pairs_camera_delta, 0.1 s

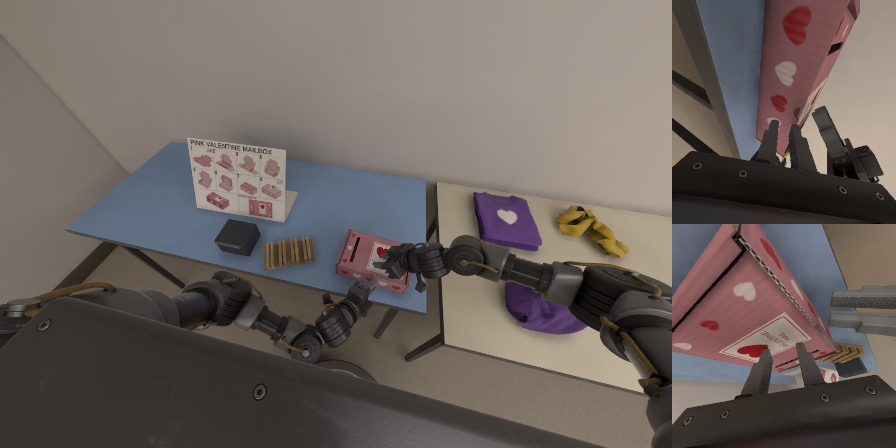R 149 123 755, -45 15 88, -68 58 -45, 34. L 117 201 735, 60 -30 74, 14 -87 -47, 16. Base. Camera 773, 0 -61 -79

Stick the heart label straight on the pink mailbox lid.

R: position x=+28 y=-24 z=-19 rotation rx=+1.0 ry=+0.1 rz=+1.8 grip=+36 | L: position x=-30 y=-8 z=-20 rotation rx=+0.0 ry=+0.0 rz=+0.0 grip=+40 | base forward=+0 left=+0 turn_left=+0.0
